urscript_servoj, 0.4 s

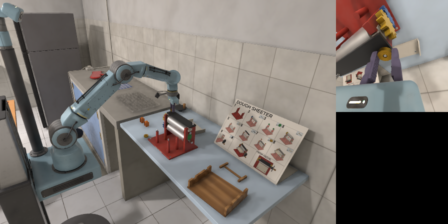R joints 4 46 5 66 -27 81 -1, 691 -13 187, 0 -1 -100, 35 94 -1, 27. Torso joints 516. Base. Camera -29 -1004 752, 51 74 -44, 82 -57 1
servoj([0.0623, 0.7970, 0.0860, 1.1571, -0.4762, 1.4141, -0.0227])
rq_move(160)
set_torso([0.516])
set_base([0.000, 0.000, 0.0000])

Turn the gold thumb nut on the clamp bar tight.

servoj([-0.0354, 0.8261, -0.1361, 1.0976, -0.3244, 1.4555, 0.7513])
rq_move(254)
set_base([0.000, 0.000, 0.0001])
